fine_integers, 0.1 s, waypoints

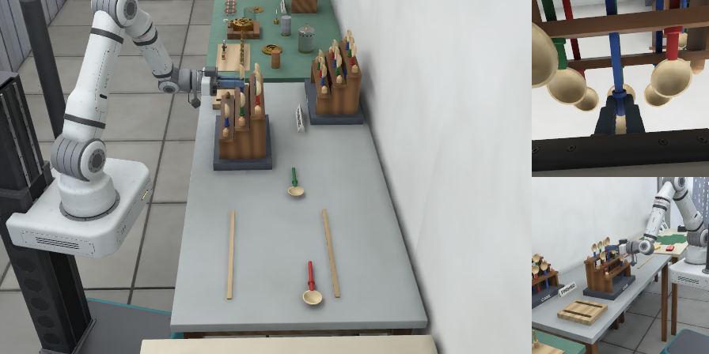R 375 484 1090, 97 25 -5, -25 97 0, 11. Base. Camera 812 -1125 1969, -17 78 -60, 98 22 0
37464,48443,109047,-2046,16092,1891,1070,0,0,0

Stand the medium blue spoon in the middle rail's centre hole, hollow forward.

37464,48443,105047,-2041,16252,1830,0,0,0,-1
